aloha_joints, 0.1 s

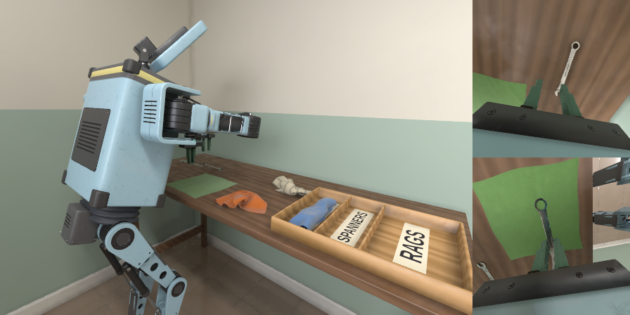R joints 100 11 -89 121 83 -93 18, 297 14 967, -1 1 -100, -100 -1 1, 12. L joints 117 30 -109 82 100 -77 -41, 556 189 968, -1 0 -100, 100 0 -1, 35. Torso joints 467. Base. Camera -407 -883 1246, 74 63 -22, 65 -76 2
[2.044, 0.532, -1.898, 1.433, 1.744, -1.352, -0.711, 0.32, 1.745, 0.200, -1.546, 2.105, 1.446, -1.630, 0.322, 0.11, 0.467, 0.000, 0.000, 0.000]

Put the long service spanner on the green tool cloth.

[2.044, 0.531, -1.899, 1.433, 1.744, -1.353, -0.710, 0.32, 1.745, 0.201, -1.546, 2.106, 1.446, -1.630, 0.322, 0.00, 0.467, -0.001, 0.004, 0.003]
